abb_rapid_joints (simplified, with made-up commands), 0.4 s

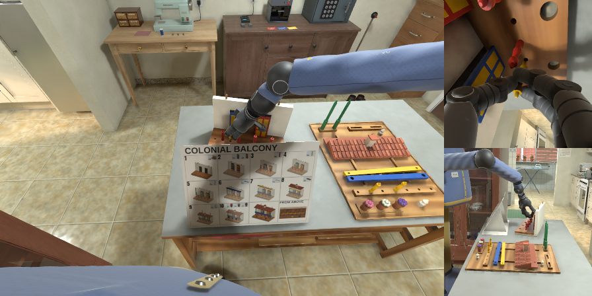R joints 98 14 -110 108 -45 -14 7, 715 217 882, 24 44 -87, -97 18 -18, 0, tips 0 -12 175, 15 2 175, -15 13 178. Torso joints 669. Base. Camera 129 27 1481, 60 25 -76, 38 -93 0
MoveAbsJ [98.0,14.4,-109.9,107.9,-44.9,-13.8,7.5], v10, fine, tool0;
g_MoveTo 0.0;
Set_thumb [0.0,-12.1,175.4];
Set_index [15.2,1.7,174.8];
Set_middle [-15.2,13.5,178.4];
Set_torso [668.6];
Set_base [0.0,0.0,0.0];

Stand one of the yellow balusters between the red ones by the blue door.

MoveAbsJ [97.1,14.4,-110.2,107.6,-44.4,-14.4,6.8], v30, fine, tool0;
Set_thumb [0.0,-3.7,171.7];
Set_index [15.2,0.3,174.0];
Set_middle [-15.2,-2.2,171.6];
